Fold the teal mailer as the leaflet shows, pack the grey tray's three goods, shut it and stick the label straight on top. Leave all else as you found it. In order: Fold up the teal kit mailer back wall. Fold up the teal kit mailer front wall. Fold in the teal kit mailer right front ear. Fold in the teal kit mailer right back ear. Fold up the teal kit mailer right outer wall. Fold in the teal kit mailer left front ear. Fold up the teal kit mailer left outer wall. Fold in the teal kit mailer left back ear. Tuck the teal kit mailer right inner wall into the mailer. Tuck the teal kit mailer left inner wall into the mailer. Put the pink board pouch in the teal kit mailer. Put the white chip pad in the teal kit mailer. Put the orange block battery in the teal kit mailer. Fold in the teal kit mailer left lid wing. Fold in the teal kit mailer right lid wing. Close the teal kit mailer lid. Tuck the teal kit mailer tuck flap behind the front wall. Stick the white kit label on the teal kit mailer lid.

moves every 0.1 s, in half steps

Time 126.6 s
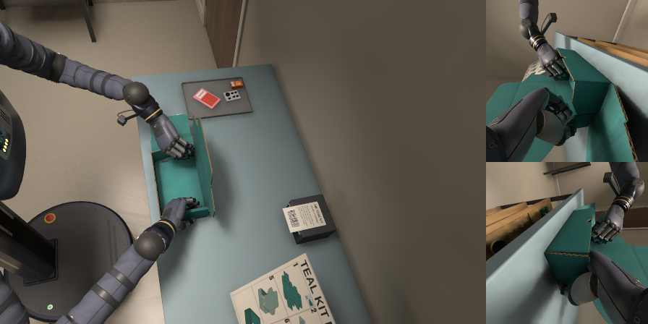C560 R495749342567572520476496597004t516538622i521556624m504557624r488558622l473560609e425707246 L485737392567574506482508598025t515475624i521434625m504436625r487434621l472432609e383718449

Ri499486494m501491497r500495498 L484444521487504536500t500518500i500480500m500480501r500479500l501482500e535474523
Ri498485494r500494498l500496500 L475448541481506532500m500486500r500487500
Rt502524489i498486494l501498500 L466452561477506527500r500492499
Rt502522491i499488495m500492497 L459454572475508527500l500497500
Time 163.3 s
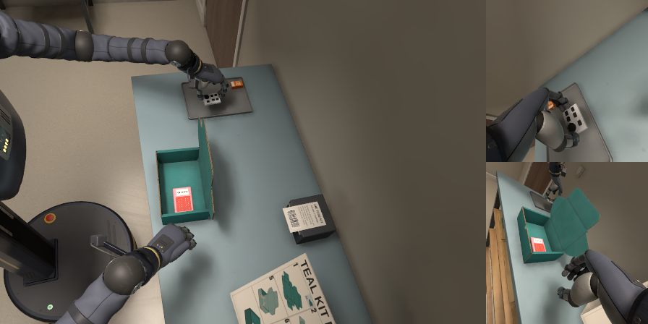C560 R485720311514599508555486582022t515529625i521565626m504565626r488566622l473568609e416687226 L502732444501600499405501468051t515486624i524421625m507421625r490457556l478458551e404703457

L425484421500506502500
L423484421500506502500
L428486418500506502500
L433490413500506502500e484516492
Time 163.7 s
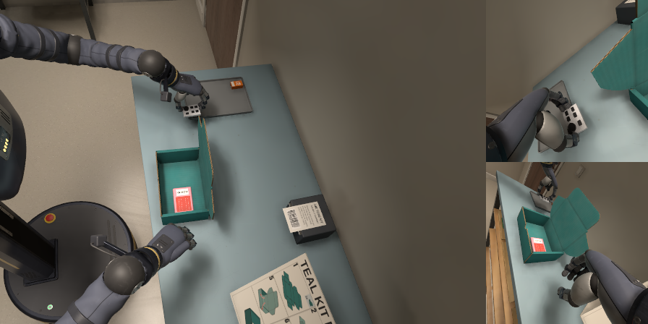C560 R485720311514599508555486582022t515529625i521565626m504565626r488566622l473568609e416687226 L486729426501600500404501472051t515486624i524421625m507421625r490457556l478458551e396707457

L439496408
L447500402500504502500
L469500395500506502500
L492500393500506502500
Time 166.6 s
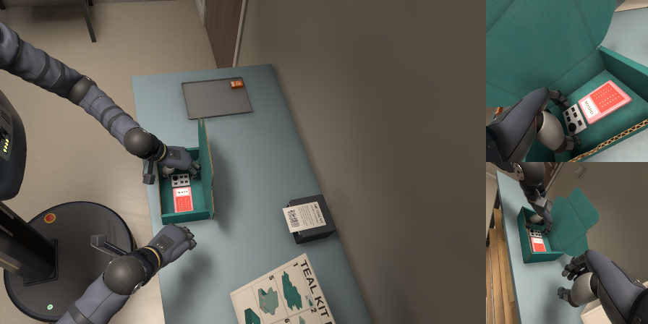C560 R485720311514599508555486582022t515529625i521565626m504565626r488566622l473568609e416687226 L484749374500600499402500481064t515493624i524414625m507414625r490460562l478460557e405719428

L500456500r500500502l501501503e517488504
L500452500r500500502
L500474500r500500502
Lr500500502l500500501
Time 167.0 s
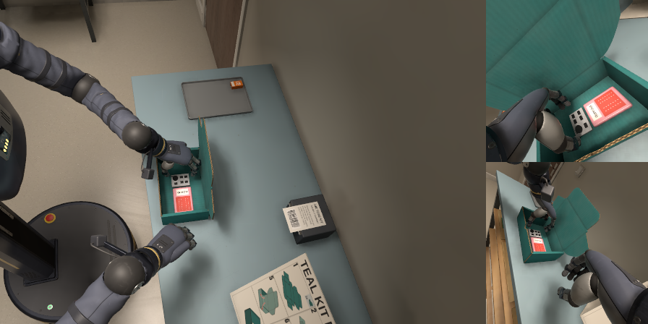C560 R485720311514599508555486582022t515529625i521565626m504565626r488566622l473568609e416687226 L484742374500600499402500481064t515493624i524414625m507414625r490460565l479461559e408718428

hold
hold
L500462500t500502500i500498500m500498500
L499426506
L488430532500498500500i500498500
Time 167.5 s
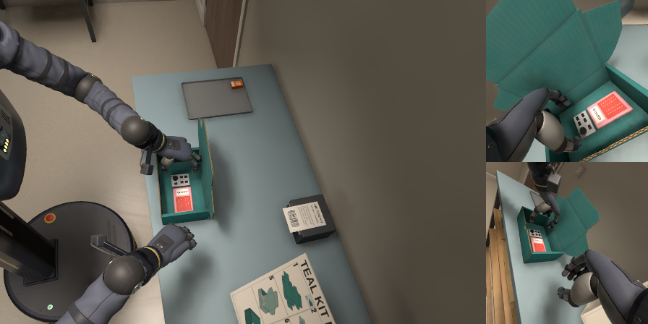C560 R485720311514599508555486582022t515529625i521565626m504565626r488566622l473568609e416687226 L484734375500600499402500481066t515494624i524413625m507412625r490460566l478461560e410716428

L473458565
L463482588500496500500e462494569
L462494600500494500500
L467500605500494502500
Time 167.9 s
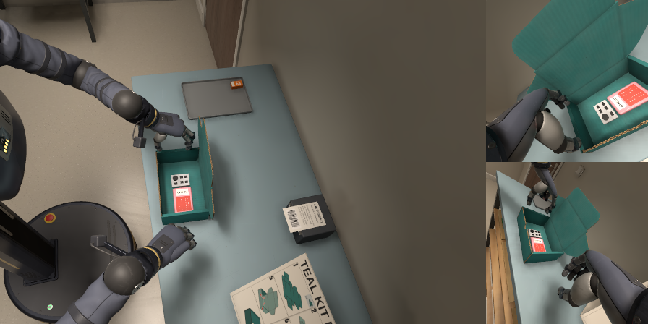C560 R485720311514599508555486582022t515529625i521565626m504565626r488566622l473568609e416687226 L477728392501600499402500478068t515494624i524412625m507412625r490460566l478461560e403715441

L477500606501494502500
L505500602502496500500
L532500599500496500500
L557502591
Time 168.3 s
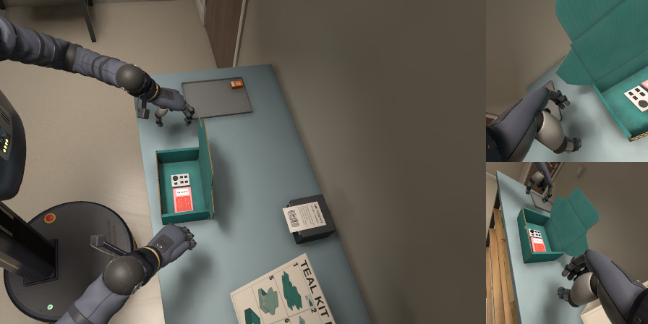C560 R485720311514599508555486582022t515529625i521565626m504565626r488566622l473568609e416687226 L477728414500600499403500475068t515494624i524412625m507412625r490460566l478461560e394711454

L569500584500498500500
L574500581500496500500
L574498581
L570498582500498498500e532470512
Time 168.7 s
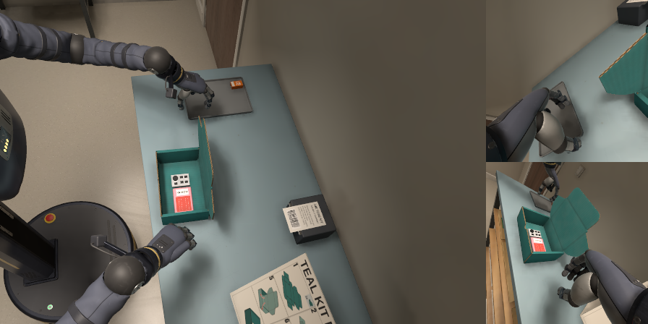C560 R485720311514599508555486582022t515529625i521565626m504565626r488566622l473568609e416687226 L493728432499600498404499473068t515494624i524412625m507412625r490460566l478461560e399705457

L567500583500498498500
L567500585502496499500
L569500586
L566502581500498498500
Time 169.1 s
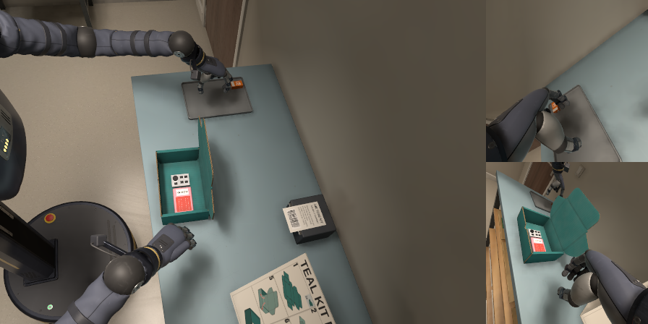C560 R485720311514599508555486582022t515529625i521565626m504565626r488566622l473568609e416687226 L508728451499600499404499471068t515494624i524412625m507412625r490460566l478461560e407699458

L563506578500498498500
L561510575
L558512573
L553512567502498499500
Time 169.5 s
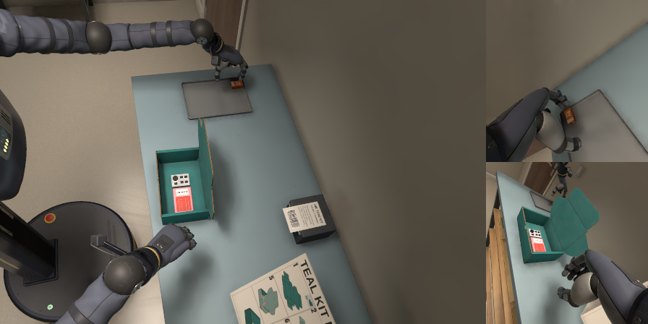C560 R485720311514599508555486582022t515529625i521565626m504565626r488566622l473568609e416687226 L521730468500600498405499470068t515495624i524412625m507412625r490460566l478461560e418691455

L547510557
L532508537
L514504516
L505502505
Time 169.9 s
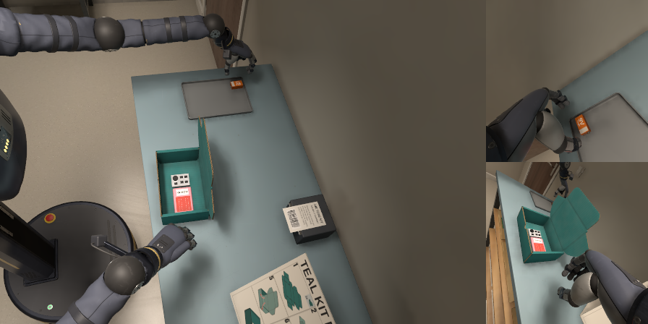C560 R485720311514599508555486582022t515529625i521565626m504565626r488566622l473568609e416687226 L528732477500600499405499469068t515495624i524412625m507412625r490460566l478461560e427683451

hold
L500500500500500500500
hold
L500506498500500498500t500495500i500504500m500504500
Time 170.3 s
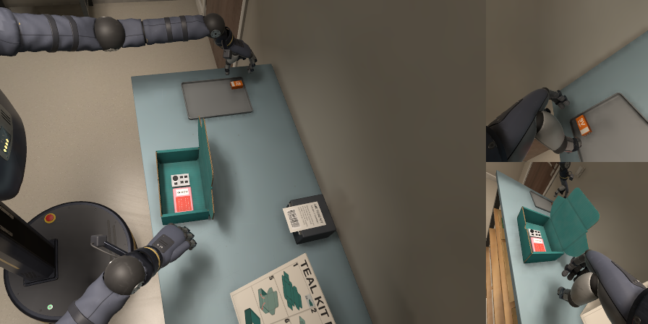C560 R485720311514599508555486582022t515529625i521565626m504565626r488566622l473568609e416687226 L528732477500600499405500469067t515494624i524412625m507412625r490460566l478461560e427683451

L499532498502502490500i500502500m500502500
L494560500504504484500t500490500i500504500m499504500r500499498l500500498
L492566500504504484500t500498500i500501500m500501500r500499500l501500500
L494554499503502488500t500493500i500505500m500505500r500500499l501500499
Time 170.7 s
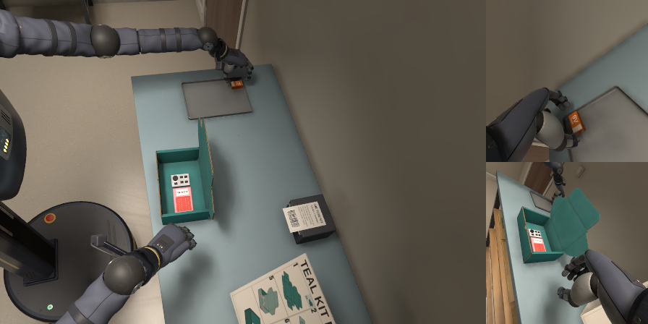C560 R485720311514599508555486582022t515529625i521565626m504565626r488566622l473568609e416687226 L527743477510600502405510472056t515487624i524416625m506416625r490459565l479461559e423690451

L494538499t500503500i500501500m500501500r500500501l500500501
L493524496500500498500
L489510495500500498500r500500501l500500501
L483504496
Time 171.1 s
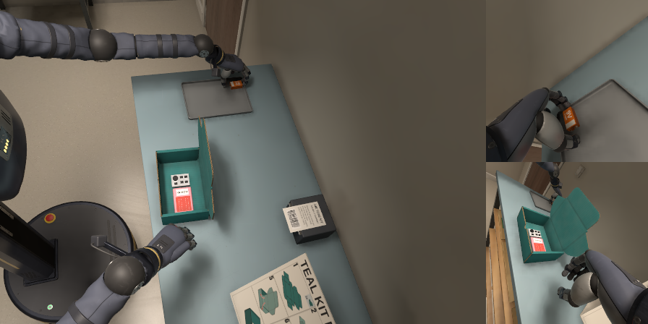C560 R485720311514599508555486582022t515529625i521565626m504565626r488566622l473568609e416687226 L525748476512599502405512472058t515489624i524417625m506417625r490460566l479461560e420694451

L481500495
L481500495
L486500497
hold
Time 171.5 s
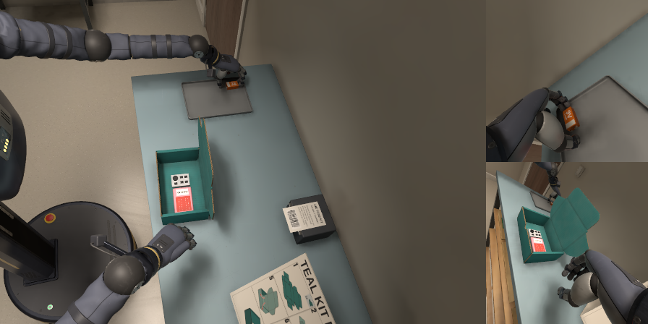C560 R485720311514599508555486582022t515529625i521565626m504565626r488566622l473568609e416687226 L522748475512599502405512472058t515490624i524417625m506417625r490460566l479461560e415697453

L498500500
hold
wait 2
L505504503498500510500
L510508502496500517500
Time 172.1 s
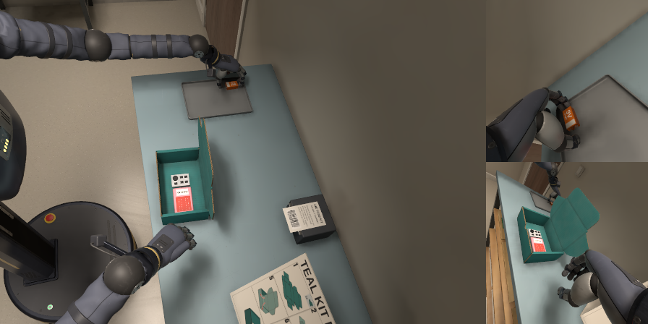C560 R485720311514599508555486582022t515529625i521565626m504565626r488566622l473568609e416687226 L522749476509600501405509472058t515490624i524417625m506417625r490460566l479461560e417696453

L508504500497500514500
hold
hold
hold
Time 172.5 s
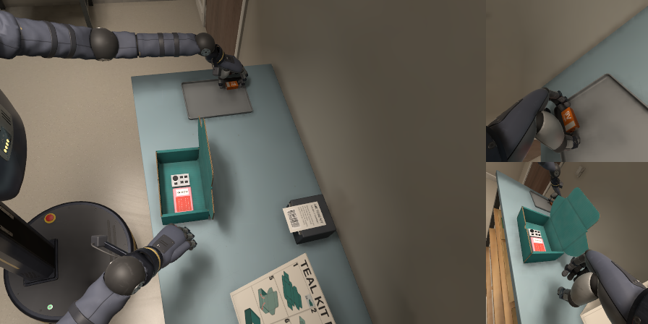C560 R485720311514599508555486582022t515529625i521565626m504565626r488566622l473568609e416687226 L523749475503600500404503472058t515490624i524417625m506417625r490460566l479461560e421693451

hold
Lt500495500i500504500m500504500
Lt500487500i500512500m500512500
Li500512500m500512500
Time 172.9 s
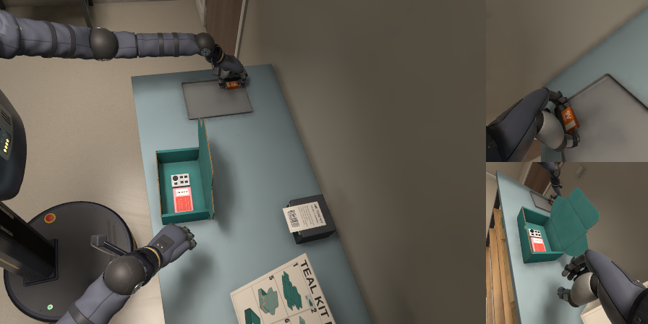C560 R485720311514599508555486582022t515529625i521565626m504565626r488566622l473568609e416687226 L523749476503600500404503471048t515485624i524421626m506421625r490460566l479461560e421693451

Lt500489500i500512500m500512500
Lt500496499i499501499m500500499
Lt501488498i499502499m500502498r500500498l500500498
Lt502481496i499505498m500505497r500500497l501500497
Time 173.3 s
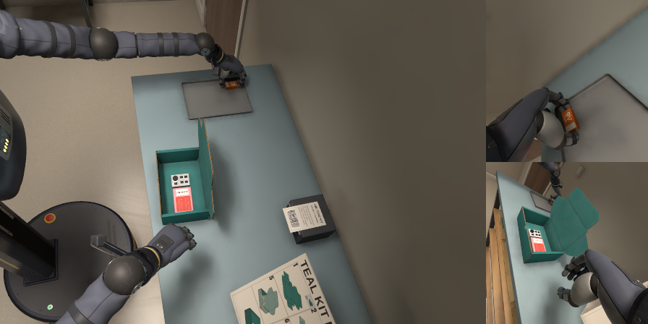C560 R485720311514599508555486582022t515529625i521565626m504565626r488566622l473568609e416687226 L523749476503600500404503471044t515483625i524424625m506424625r490460565l479461559e421693451

Li499508499r500500497
Lt501482497i499510499m499510498r500500497l501499497
Lt501483497r500500497
Li499510498r500500497l500500498
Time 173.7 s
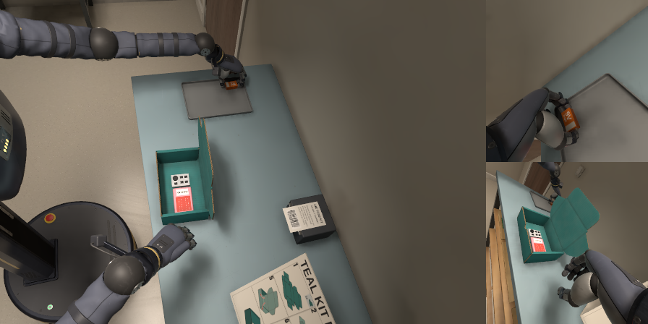C560 R485720311514599508555486582022t515529625i521565626m504565626r488566622l473568609e416687226 L523749476503600500404503471042t515482624i523424626m506425625r490460561l479460555e421693451

Lm500509498r500500497l500500498
hold
Lm500508498r500499497l500499498
L500498500
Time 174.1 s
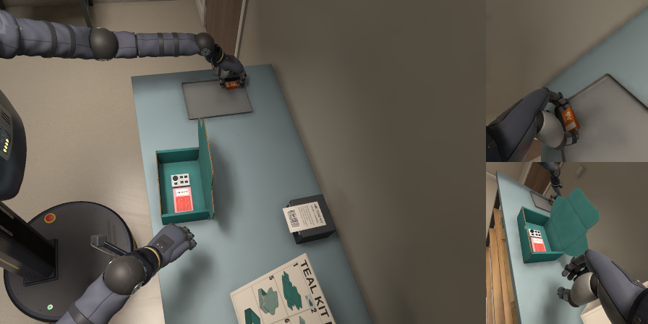C560 R485720311514599508555486582022t515529625i521565626m504565626r488566622l473568609e416687226 L523749476503600500404503471042t515482624i523425625m506425625r490459558l479460553e421693451

L500490500
L500474500r499499499l500499499
L500448500
L500432500
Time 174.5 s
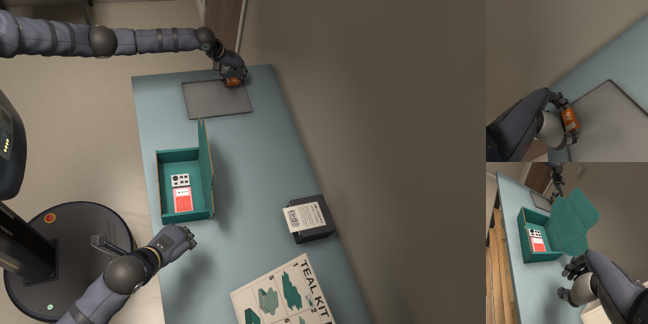C560 R485720311514599508555486582022t515529625i521565626m504565626r488566622l473568609e416687226 L523741476503600500404503471042t515482624i523425625m506425625r490458557l478459552e420692453

L500450500r500499499e496484517
hold
hold
L500500500
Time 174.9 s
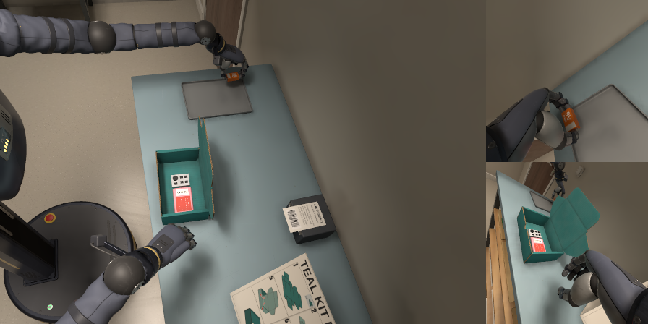C560 R485720311514599508555486582022t515529625i521565626m504565626r488566622l473568609e416687226 L523737475503600500404503471042t515482624i523425625m506425625r490458556l478458551e419690455

L495498495
L472492464500502500500
L448488429
L435486413500502500500
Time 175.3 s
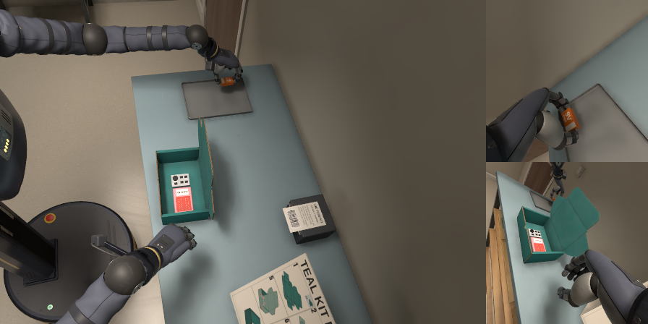C560 R485720311514599508555486582022t515529625i521565626m504565626r488566622l473568609e416687226 L516736465503600500404503472042t515482624i523425625m506425625r490458556l478458551e412695457

L434484411500504502500
L436484409
L436486409500504502500
L436486409
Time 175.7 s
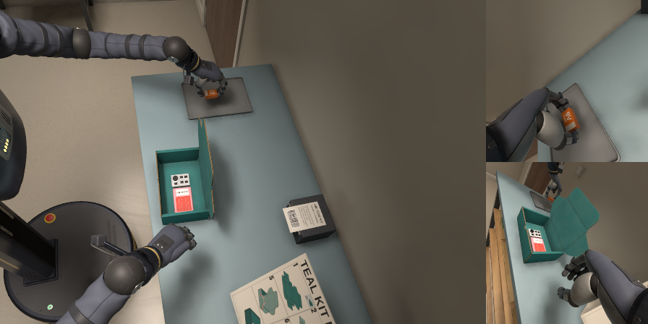C560 R485720311514599508555486582022t515529625i521565626m504565626r488566622l473568609e416687226 L502732446503600500403503475042t515482624i523425625m506425625r490458556l478458551e401702459

L436484411497502503500
L436486411497504503500t500482497i500509499r500499500l500500499
L436488409
L439492406500502502500
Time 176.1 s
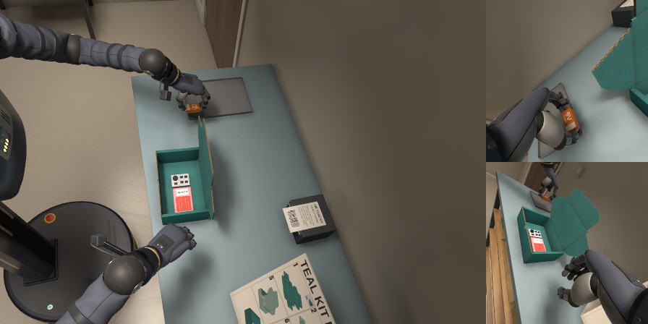C560 R485720311514599508555486582022t515529625i521565626m504565626r488566622l473568609e416687226 L488729427502600500403502477042t514482625i524425625m506425625r490457556l478458551e395707458

L442494405500502502500e497520479
L446498404
L455500400500502502500
L479500396
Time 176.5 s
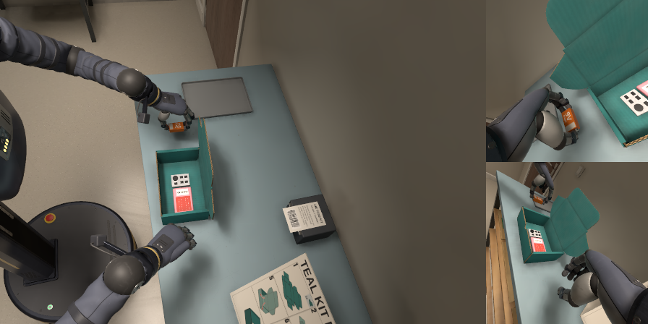C560 R485720311514599508555486582022t515529625i521565626m504565626r488566622l473568609e416687226 L477729406502600499403502478042t514482625i524425626m506425625r490457556l478458551e396712451

L504500394500502502500
L519500391500502502500
L524500390500504502500
L523500392e555498423
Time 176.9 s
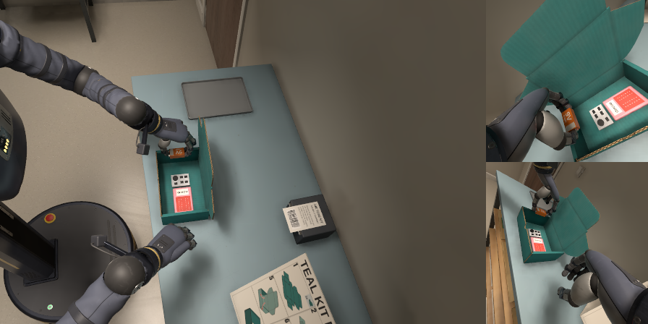C560 R485720311514599508555486582022t515529625i521565626m504565626r488566622l473568609e416687226 L481729382500600499402500480042t514482625i524425626m506425625r490457556l478458551e407716434

L523500394e553494423
L525500395500502500500t502482497e547492419
L524504397e537490419
L519522416e521494435
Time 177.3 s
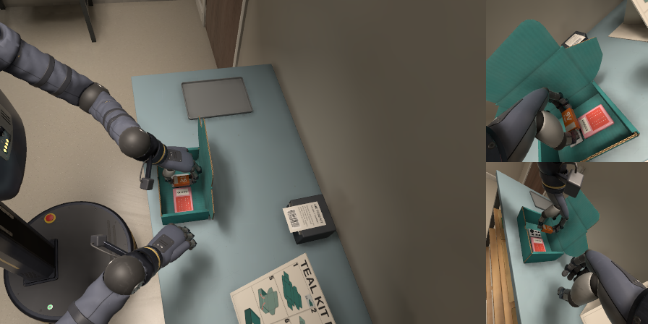C560 R485720311514599508555486582022t515529625i521565626m504565626r488566622l473568609e416687226 L486730359500600500402500481042t514482625i524425626m506425625r490457556l478458551e417714417

L511544441498502500500e512496468
L505562470e504498501
L501568494e491506510
L499558504e483512508
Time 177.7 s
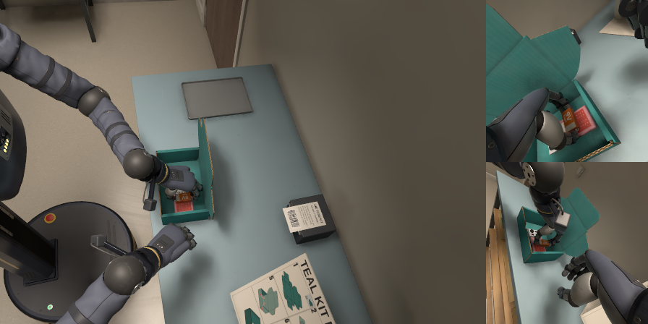C560 R485720311514599508555486582022t515529625i521565626m504565626r488566622l473568609e416687226 L487743354500600499402500481042t514482625i524425626m506425625r490457556l478458551e418714414

L500540502
L500518500500500500500
Lt503482497
hold
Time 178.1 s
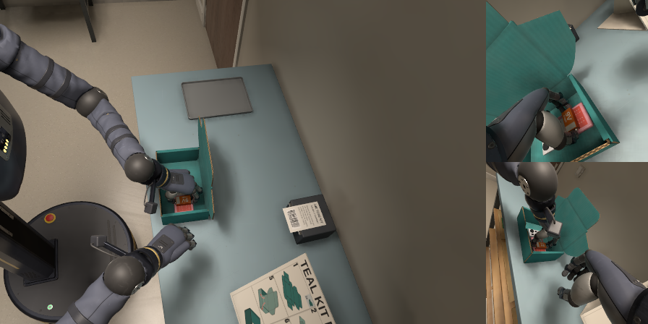C560 R485720311514599508555486582022t515529625i521565626m504565626r488566622l473568609e416687226 L488747354500600499402500481042t515482625i524425626m506425625r490457556l478458551e416715414

L500500502
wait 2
Lt500491498i499504499m500504499
Lt499500500i500501500m500501500
Lt500501500i500499500m500498500
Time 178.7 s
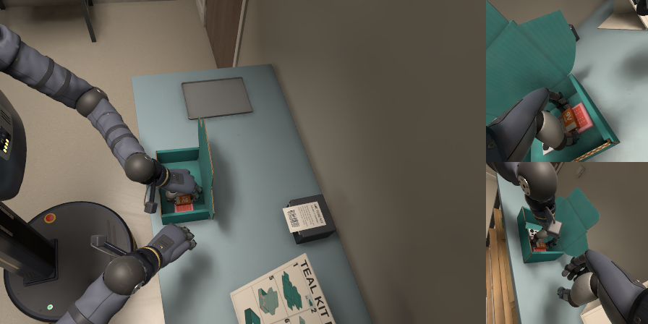C560 R485720311514599508555486582022t515529625i521565626m504565626r488566622l473568609e416687226 L488747354500600499402500481045t515484625i524424626m506425625r490457556l478458551e416715414

Lt500502500i500497500m500497500
Lt501503500i500496500m500496500
Lt500505500i500495500m500495500r500501502l500501501
Lt500503500m500497500r500500504l501502505
